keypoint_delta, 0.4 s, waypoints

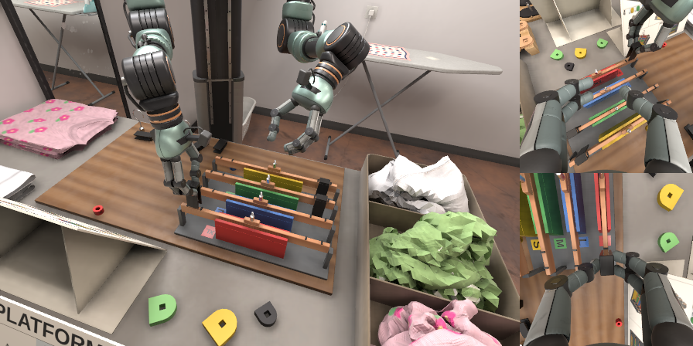R -122 409 434, 22 97 -10, -30 -3 -95, 13, tips 0 -15 144, 12 16 146, -12 15 146. L 68 318 488, -52 71 -48, -68 0 73, 37, tips 0 27 146, 12 -26 146, -12 -26 146. Base. Camera 1397, 4 64 76, 100 -6 0

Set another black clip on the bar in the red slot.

R500514499497499490504500515t500521490i500482492m500482493 L500500500503500497497500503t500500500i500500500m500500500 B500500500
